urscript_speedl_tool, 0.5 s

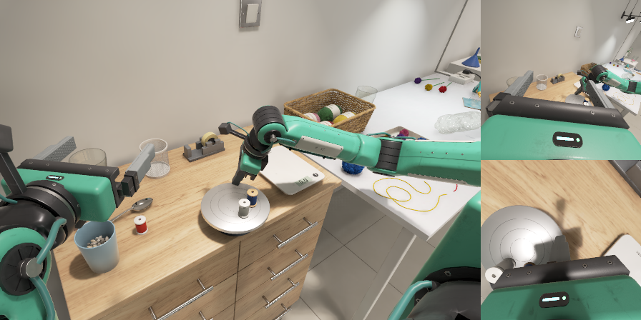R 17 521 630, -32 94 14, 8 -12 99, 0. L -178 242 349, 11 7 99, 99 -1 -11, 110. Camera 588, 3 58 81, 100 -5 0

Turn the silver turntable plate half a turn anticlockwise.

speedl(in_tool([0.116, -0.074, 0.031, 0.06, 0.04, -0.17]), a=5) # right
rq_move(255) # right
speedl(in_tool([-0.001, -0.001, 0.000, 0.00, 0.00, 0.00]), a=5) # left
rq_move(0) # left
